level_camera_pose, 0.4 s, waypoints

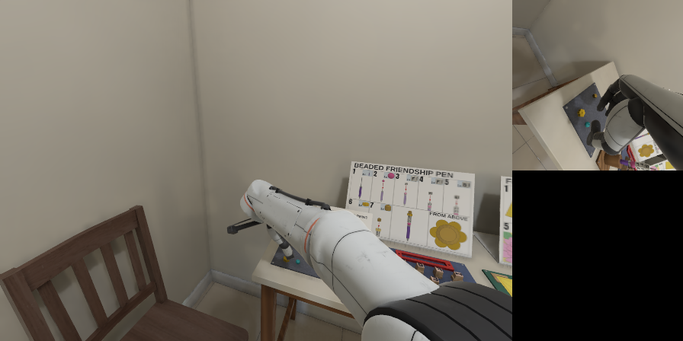R 116 483 606, 43 90 -4, 9 0 100, 12, tips 24 43 154, 25 91 157, 9 61 105, -14 57 94, -31 55 84. Base. Camera 540, 0 32 95, 100 0 0
R529621401543590496509500600012t500500500i500500500m500500500r500500500l500500500 B500500500

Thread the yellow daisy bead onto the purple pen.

R527632404542591494516500599012t500502500i500499500
